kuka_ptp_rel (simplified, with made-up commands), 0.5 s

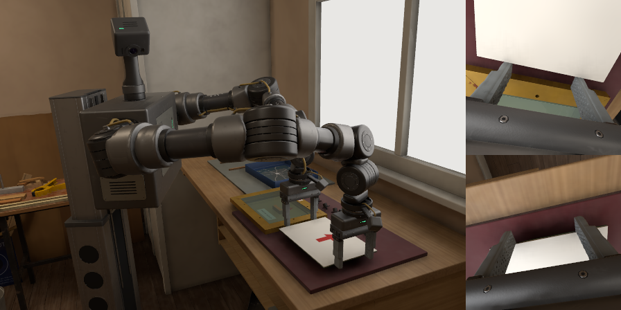R joints 101 24 -116 73 -72 16 24, 622 -269 49, 0 0 -100, -91 -42 0, 80. L joints 101 -10 -110 75 -71 15 111, 520 -52 48, 0 -1 -100, -91 -42 0, 80. Torso joints 670. Base. Camera 394 -1080 556, -6 96 -28, 100 5 -5

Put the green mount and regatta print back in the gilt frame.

R: PTP_REL {A1 2.10, A2 -4.72, A3 1.60, A4 12.63, A5 1.98, A6 -2.23, A7 16.78}
L: PTP_REL {A1 2.15, A2 14.14, A3 1.53, A4 24.04, A5 0.46, A6 -5.69, A7 8.72}
SET_torso({t1 -2.0})
